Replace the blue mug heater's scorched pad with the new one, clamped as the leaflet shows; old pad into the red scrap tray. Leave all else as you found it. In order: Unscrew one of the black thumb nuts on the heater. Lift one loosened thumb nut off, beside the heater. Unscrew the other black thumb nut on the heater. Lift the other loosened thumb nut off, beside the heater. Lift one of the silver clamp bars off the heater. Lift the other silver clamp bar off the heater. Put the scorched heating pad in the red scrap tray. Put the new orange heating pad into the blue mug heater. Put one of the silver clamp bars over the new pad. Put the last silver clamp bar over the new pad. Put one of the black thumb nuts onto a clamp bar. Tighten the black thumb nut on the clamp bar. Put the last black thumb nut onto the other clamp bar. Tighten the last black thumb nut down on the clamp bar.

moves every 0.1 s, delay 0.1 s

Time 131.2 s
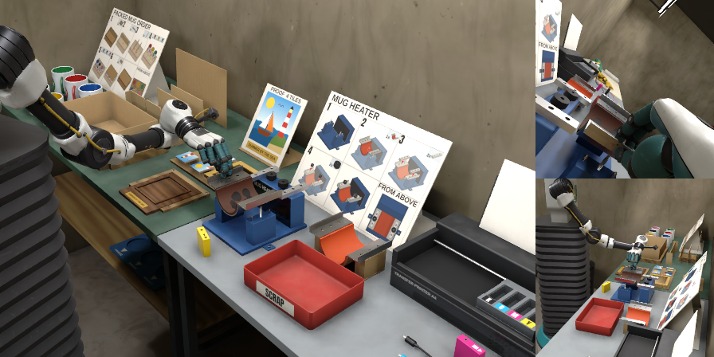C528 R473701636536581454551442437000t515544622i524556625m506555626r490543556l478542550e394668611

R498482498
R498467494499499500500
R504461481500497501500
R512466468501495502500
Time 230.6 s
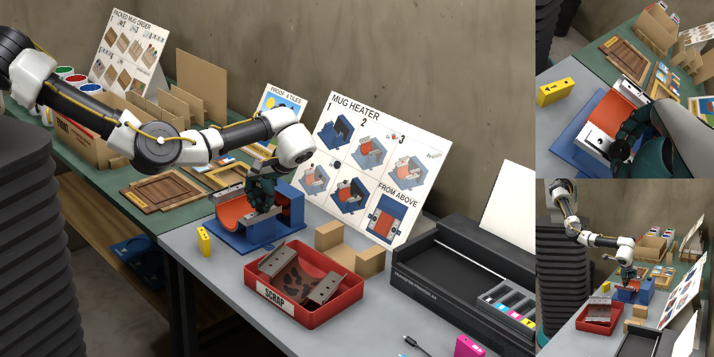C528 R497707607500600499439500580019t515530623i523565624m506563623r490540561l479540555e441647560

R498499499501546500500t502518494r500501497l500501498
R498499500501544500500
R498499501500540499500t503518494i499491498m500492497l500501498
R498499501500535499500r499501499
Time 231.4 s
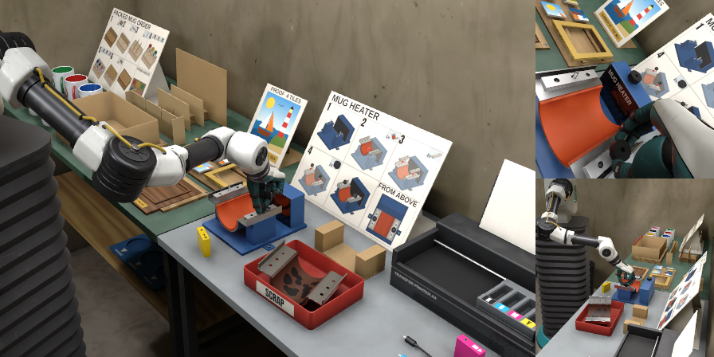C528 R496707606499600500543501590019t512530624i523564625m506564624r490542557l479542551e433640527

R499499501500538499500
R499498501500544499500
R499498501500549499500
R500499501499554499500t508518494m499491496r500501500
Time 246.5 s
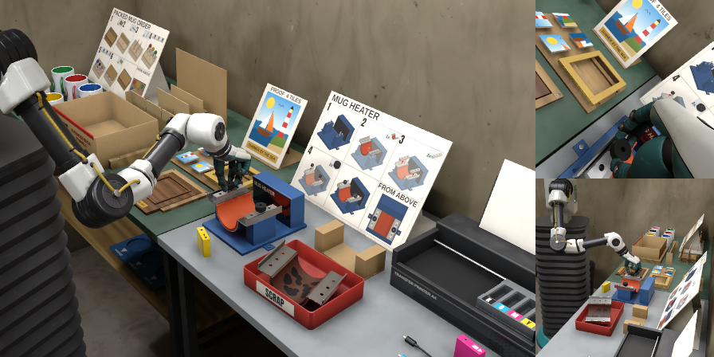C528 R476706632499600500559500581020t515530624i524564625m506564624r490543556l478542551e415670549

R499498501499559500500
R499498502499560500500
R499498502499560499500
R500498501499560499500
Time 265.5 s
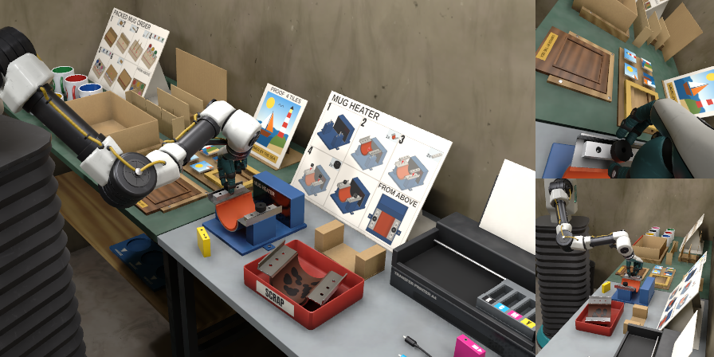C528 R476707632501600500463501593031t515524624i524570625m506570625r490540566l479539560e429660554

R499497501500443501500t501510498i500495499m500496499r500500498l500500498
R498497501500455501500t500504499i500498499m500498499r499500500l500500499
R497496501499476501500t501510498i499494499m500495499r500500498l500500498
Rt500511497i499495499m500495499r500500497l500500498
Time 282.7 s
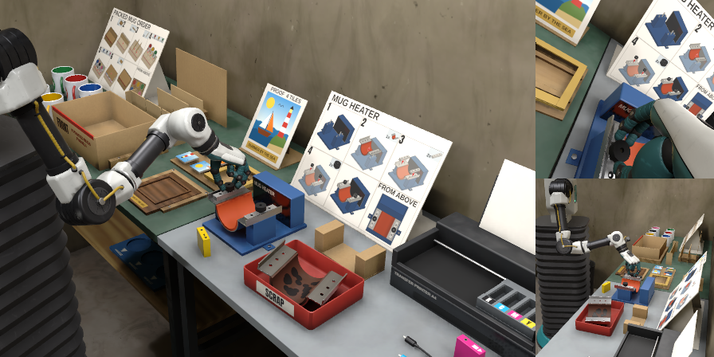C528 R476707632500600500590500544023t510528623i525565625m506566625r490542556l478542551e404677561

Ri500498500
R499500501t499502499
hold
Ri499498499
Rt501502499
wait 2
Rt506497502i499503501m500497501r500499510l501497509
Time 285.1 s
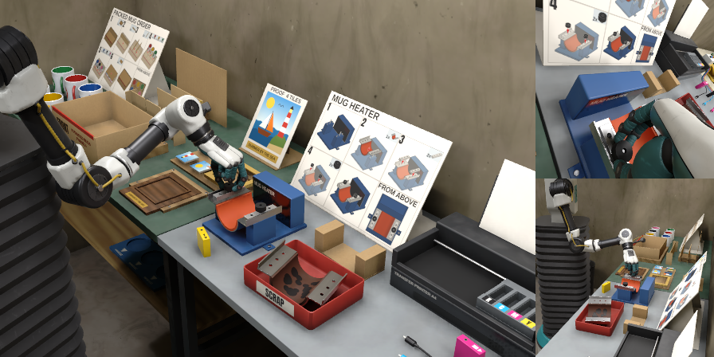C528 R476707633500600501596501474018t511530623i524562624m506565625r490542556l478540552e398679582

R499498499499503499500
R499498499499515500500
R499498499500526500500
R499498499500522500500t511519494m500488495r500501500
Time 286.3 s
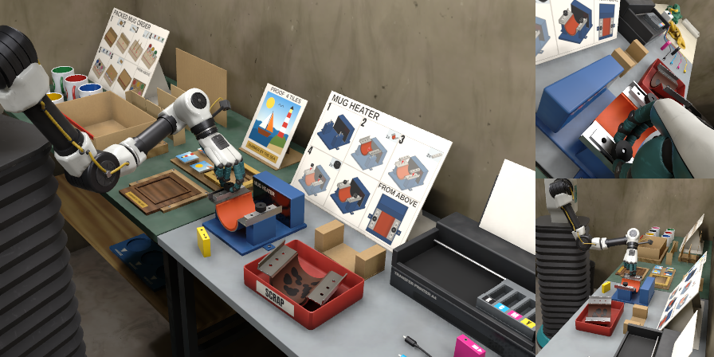C528 R476707633500600500572500431018t512530624i525561624m506565626r490543556l478541551e401675593

R497498498500508500500t514520493i497493498m499486494
Rt506518493i498492497m499483493
Rt501517494
R496498497t500512496i498494498m500487495
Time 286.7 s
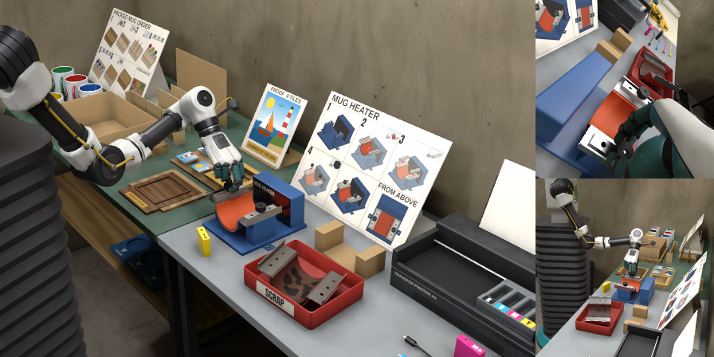C528 R477707633501600501564500423014t522533623i524560624m506565626r490543556l478541551e403673597

Rt500504499i499499500m500496499
Rt500499500i500502500m500501500
Rt500497500i500504500m500503500
Rt500496500i500504500m500505500
Rt495492500i499508500m500507499r500498504l500500503
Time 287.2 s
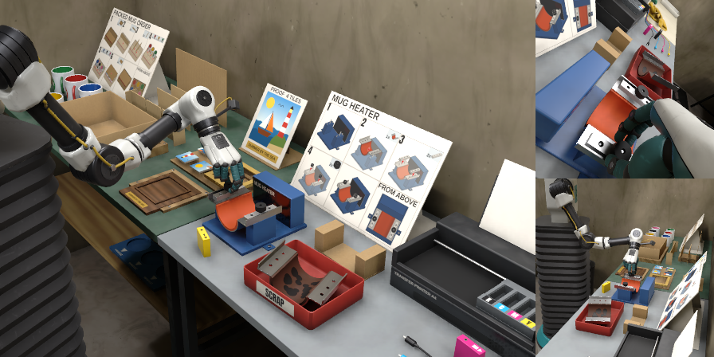C528 R476707632501600500563500423021t523530624i524564625m506567626r490543556l478541551e403673596

Rt493491500i499509500r500499503l500499503
Rt493493501i499506501m500502500r500498507l501498506
Rt496497500r500500504l501499504
Rr500500504l500500503
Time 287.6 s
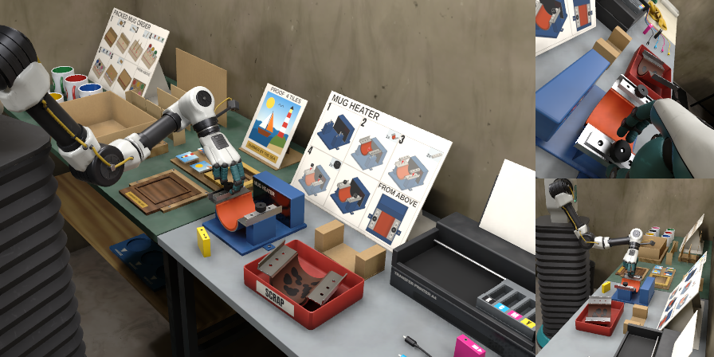C528 R476707632500600500563500423037t516521624i523573625m506573625r490541561l478540556e403673597

Rr500500502l500500502
Rr500500502
hold
Rr500500502l501500501
Rr500499501
Rr500499501
hold
Rl500499501
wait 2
R499498499500477500500t500501500i500498499m500498499
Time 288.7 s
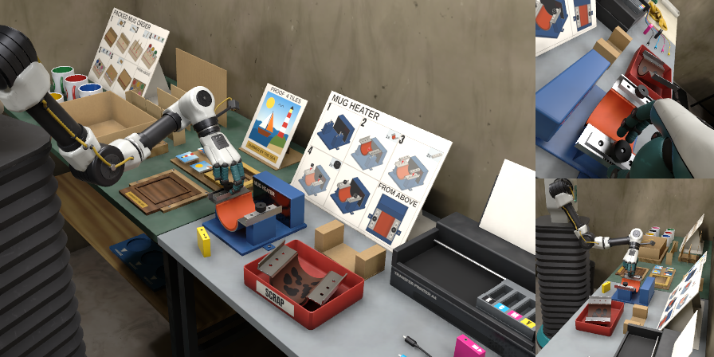C528 R476707633500600500563500423036t515521624i523572626m506572626r490540566l479539560e403673597

R499498499500454500500t500510499i500494499m500494498r500500498l500501498
R498499498500441500500t500503500i500498499m500498499r501500500l500501500
R498498499500440500500t501511498i500494499m500494499r500500498l500501498
R499498499500441499500t500497501i500501501m500502501r500500501l500500501
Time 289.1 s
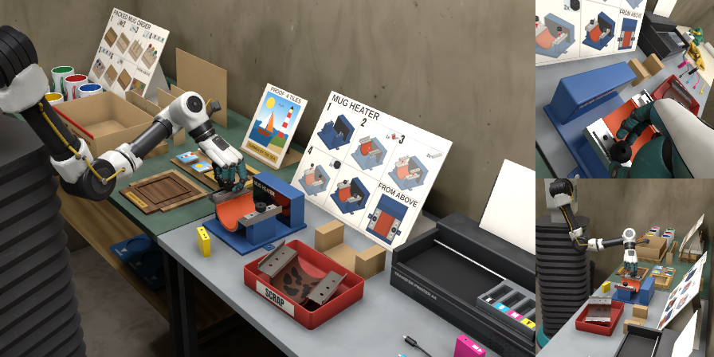C528 R476707632499600500593501463027t515527624i523568625m506568624r490540565l478539559e399678585

R499498500501441499500
R499498500501441500500t498496501m500503501
R499498501501442500500
R499498501501444500500
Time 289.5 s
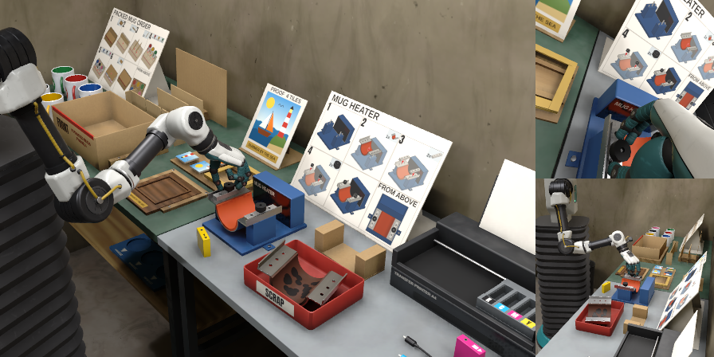C528 R476707632500600499590500543030t516524624i523569626m506570625r490540566l478539560e404677561

R498498501501445501500t500503500i500498500m500498500
R498498501501447501500t501506499i500497499
R497498502501450501500t501514497i501495499m500494498r500500498l501500498
R498498501501458500500t502520494i500490497m500491497r500500497
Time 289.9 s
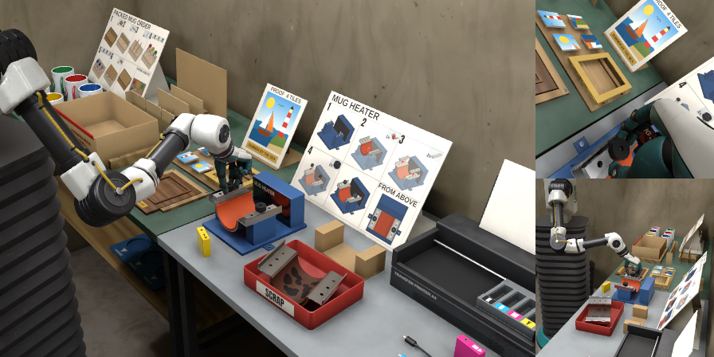C528 R476707632500600499535501594027t515526624i523568625m506568625r490540566l478539560e420666547

R499497501501474500500l501500497
Rt500515495i499493498m500495498r500500497
Rt497512497i499494499m500497499r500500497l501500498
Rt497516495i499492498m500495498l500500498
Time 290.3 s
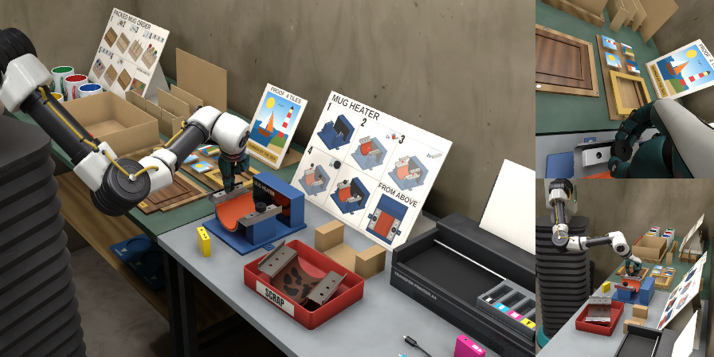C528 R476707632500600500496500600020t518530623i523565625m506565624r490540563l479539557e426661548

Rt498522492i499489497m500492497r500500497l500500498
R499498501500505500500l500500498
R499498501500522500500t498523492i499488497m500491497r500501497l500501498
R499498501500538500500l500501498
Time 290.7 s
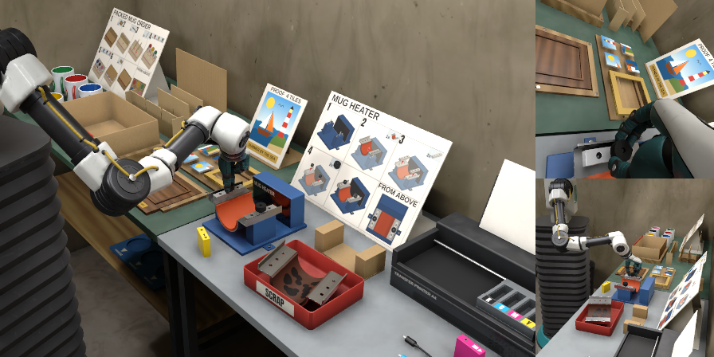C528 R476707632500600500498500600019t518530624i523564625m506564624r490540559l479540554e426661548

R500498501500547500500l500501498
R501498501500552500500t502523492i498491497m499490496r499501498
R502498501499555499500
R502498500499557499500t510523492m498487495r499501499l500501499
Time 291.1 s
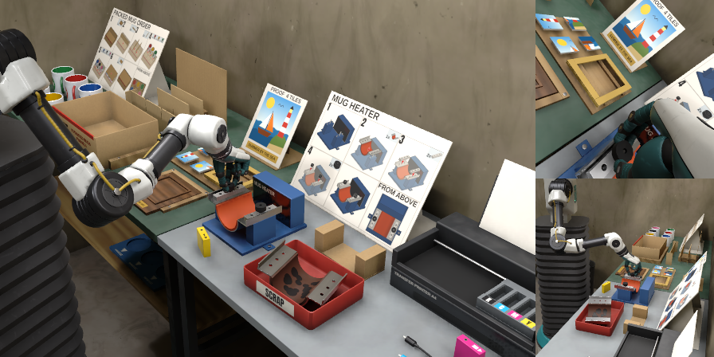C528 R475707632499600501554500584018t509531623i524561625m507567625r490541557l478541552e415669548

R502498499499548499500t514522493i498494498r500502499
R502498498499528499500t517522493
Rt520522493m499486494
Rt521523492
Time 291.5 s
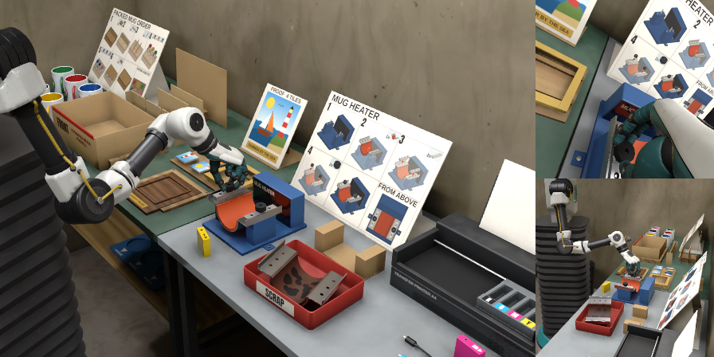C528 R475707633499600501592500539015t503533622i524558624m506567625r490543556l478542551e403678562

Rt522523492
R502498497498503499500t517519494i498496498m500489495
Rt507507499i499498499m500496499
Rt499499500i500501500m500501500
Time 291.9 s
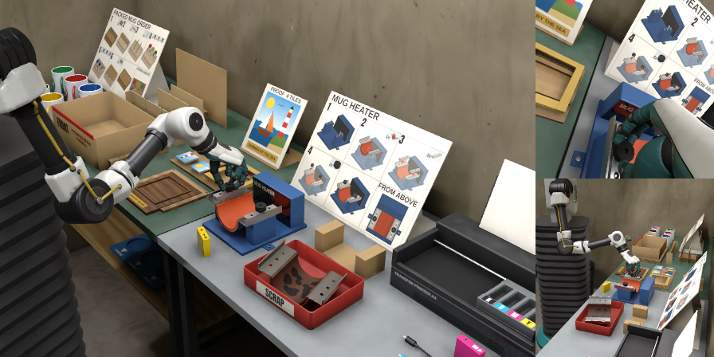C528 R475707633499600501592500538016t505532622i525559624m506567625r490543556l478542551e403678563

Rt499497500i500503500m500503500
Rt500495500i500505500m500505500
R501498497i499503500m500504500
Rm500499500
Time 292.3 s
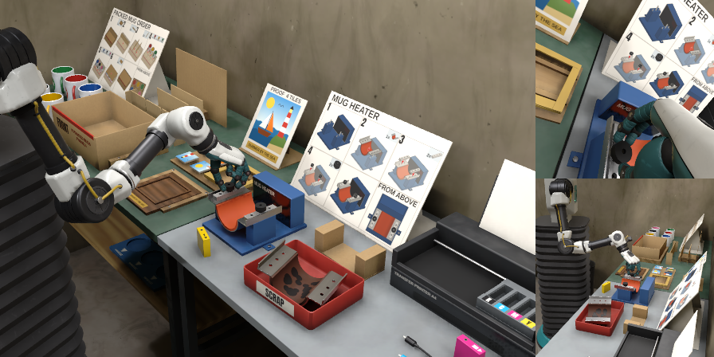C528 R476707632500600500593500537022t503529622i526562624m506570625r490543556l478542551e403678563

hold
hold
hold
hold
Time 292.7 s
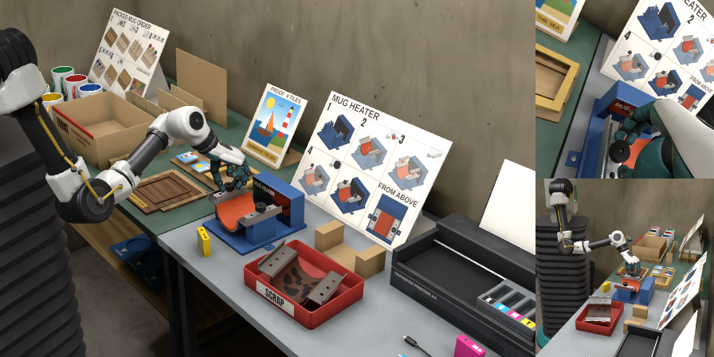C528 R476707632500600500593500536025t503527622i525564624m506569625r490543556l478542551e403678563

hold
R499484499500498500500t505488501i500514500m500510500r500499502l500499501
R498471498501497499500t508483501i501523500m500515500r500498506l501498505
R497467496503497494500t509485501i499521500r500499505l500499504
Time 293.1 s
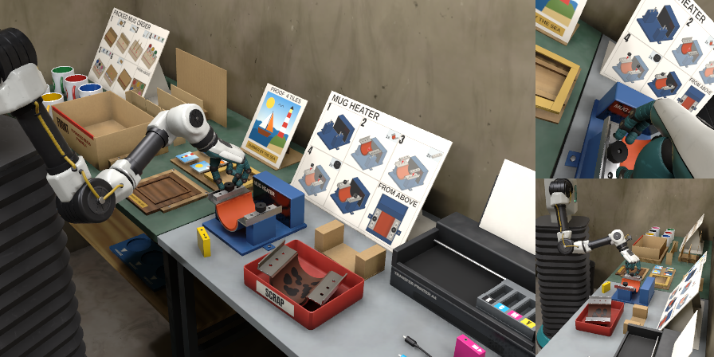C528 R476703632500600500593500538036t506521623i525571625m506574625r490542557l478541552e404678563

R495474494505498488500t506492501i499509500m500507500r500499503l501498504
R493479492506499484500t504497501i498500501r500498504l501498503
R493481491507500483500l501499503
R493482491507500483500r500499503
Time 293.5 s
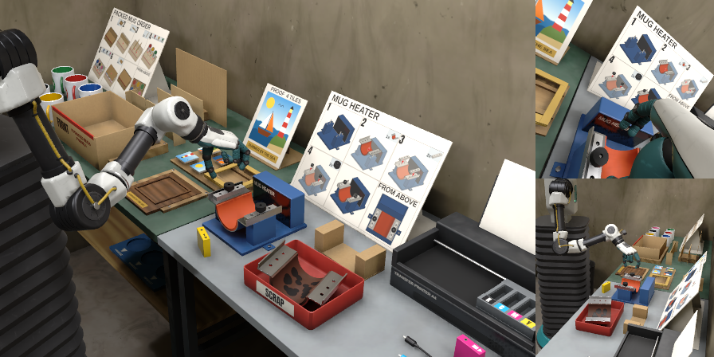C528 R475693630517598507590482539060t514509624i524585625m506584625r490540563l479538557e402677556

R493483491508500483500r500500502
R493484491508500483500l500500501
R494484491508500483500r500501501l500500501
R494484491507500482500r500501501
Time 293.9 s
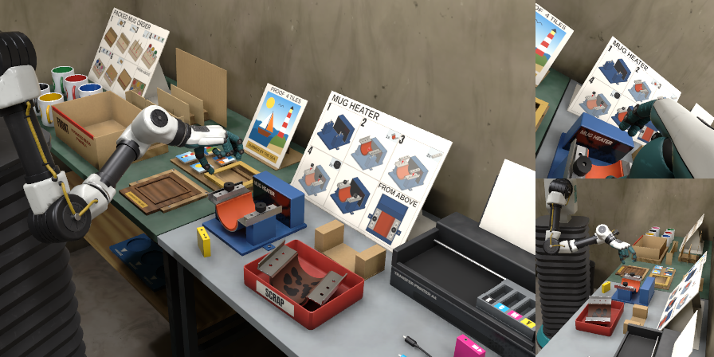C528 R473686626539590517583457536060t515509624i523584626m506584625r490540565l479539559e395677545

R494484491507500482500
R494485492507500483500
R494485492508500483500
R494486492508500483500
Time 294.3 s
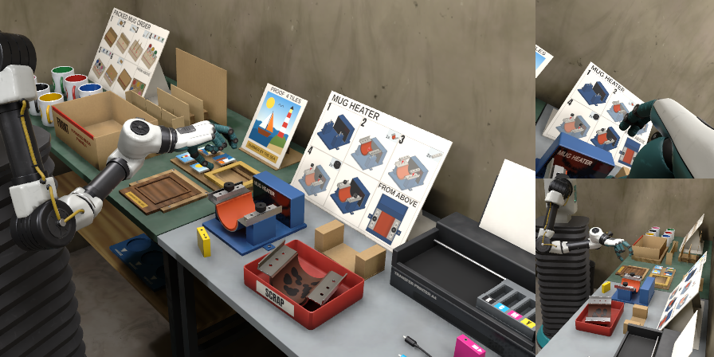C528 R472680622560576525570435530060t515509624i523584626m506584625r490540566l479539559e390675534

R494486493507500484500
R496491496504500490500
hold
R500499502500500499500
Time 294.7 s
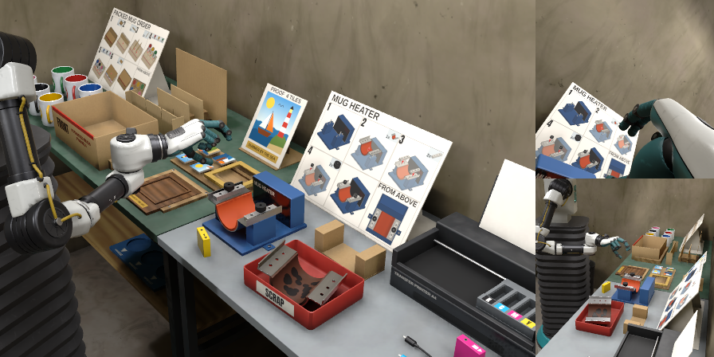C528 R470675619572562531557422524060t515509624i523584626m506584625r490540566l479539559e391670525

hold
hold
hold
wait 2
R500499503
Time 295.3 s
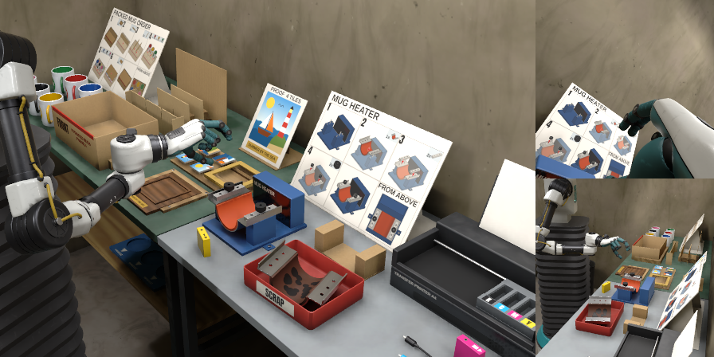C528 R470675620572562531557421524060t515509624i523584626m506584625r490540566l479539559e391670525

hold
hold
hold
hold
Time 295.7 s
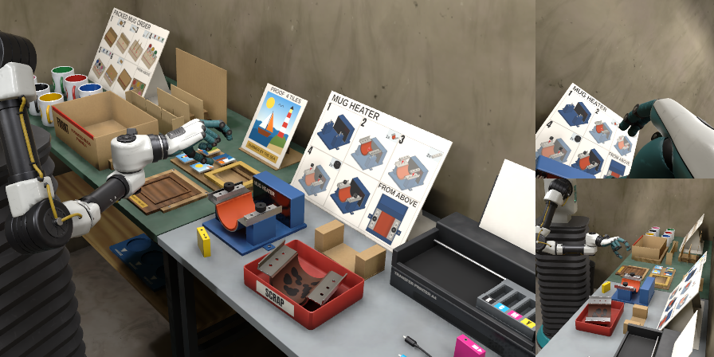C528 R471675620572562531557421524060t515509624i523584626m506584625r490540566l479539559e391670526

hold
hold
hold
hold
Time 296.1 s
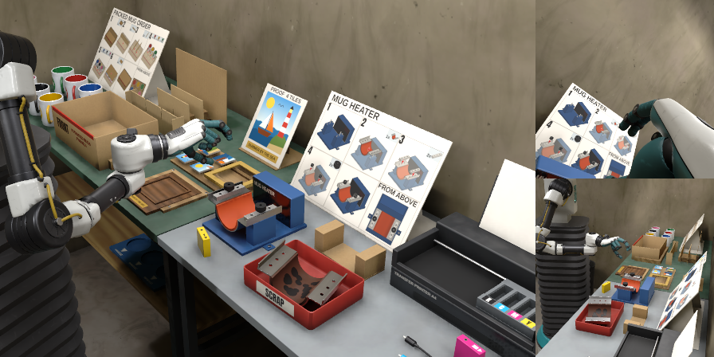C528 R471675620572562531557421524060t515509624i523584626m506584625r490540566l479539559e391670526

hold
hold
hold
hold
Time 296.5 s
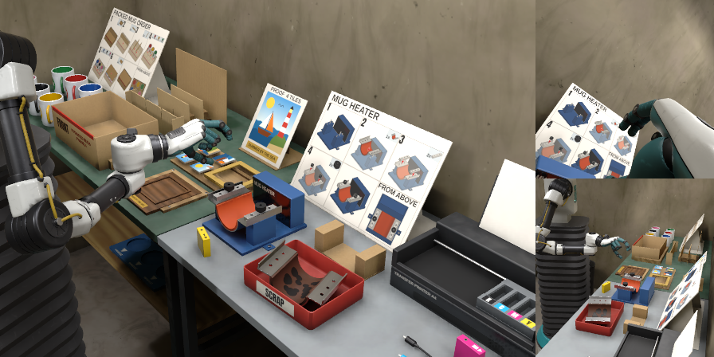C528 R471675620572562531557421524060t515509624i523584626m506584625r490540566l479539559e391670526

done
